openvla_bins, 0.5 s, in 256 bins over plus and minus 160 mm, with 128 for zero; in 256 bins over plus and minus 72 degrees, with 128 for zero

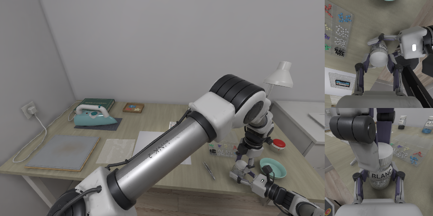R 350 299 707, -59 -21 78, 80 -33 51, 55. L 357 251 666, -1 84 54, 26 52 -81, 48. Camera 672, 0 -84 -54

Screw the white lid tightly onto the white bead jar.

128 128 128 128 128 128 130 128 128 128 128 128 128 101
